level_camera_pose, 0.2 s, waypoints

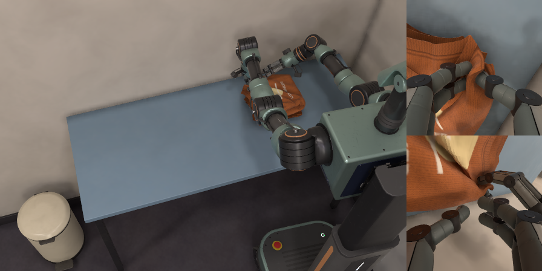R 284 1483 1291, -74 67 -6, -52 -62 -59, 10, tips 0 -14 146, 12 12 147, -12 13 147. L 211 1531 1266, 12 99 -1, -45 6 89, 3, tips 0 9 143, 12 -10 145, -12 -13 146. Base. Camera 1616, 1 84 55, 100 -1 0
R571871573426567494448438441010t500500500i500500500m500500500 L553883567512599499455506589003t500500500i500500500m500500500 B500500500

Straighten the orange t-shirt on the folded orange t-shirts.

Rt500499501 L552883568512599499455506589019t500511503i500492502m500495501
